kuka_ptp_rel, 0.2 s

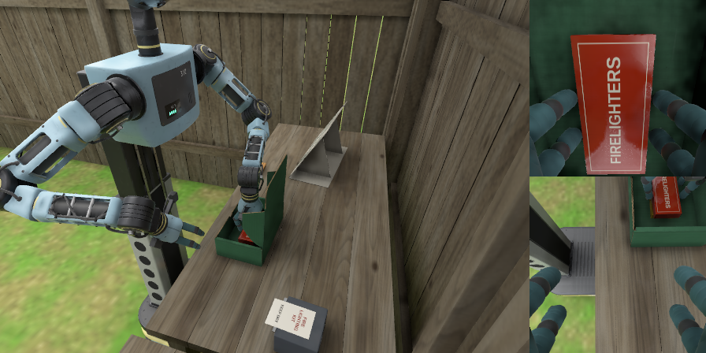R joints -54 43 28 136 82 -79 10, 231 -252 200, 0 57 -82, 100 0 0, 90, tips 19 -53 131, 19 53 131, -19 54 131, -19 -54 131. L joints 46 15 -93 87 47 -75 79, 340 -2 41, 0 0 -100, -100 0 0, 60, tips 19 36 131, 19 -40 131, -19 -40 131, -19 36 131. Torso joints 841. Base. Camera 653 -755 808, -27 79 -56, 95 32 -1

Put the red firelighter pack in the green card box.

R: GRIP(91.2)
L: PTP_REL {A1 1.98, A2 3.02, A3 1.96, A4 9.09, A5 1.47, A6 -5.83, A7 2.87}
L: GRIP(87.3)
L: SET_thumb({thumb_x 0.0, thumb_y 5.6, thumb_z 0.1})
L: SET_index({index_x 0.0, index_y -3.4, index_z 0.1})
L: SET_middle({middle_x 0.0, middle_y -2.9, middle_z 0.1})
L: SET_ring({ring_x 0.0, ring_y 5.0, ring_z 0.0})
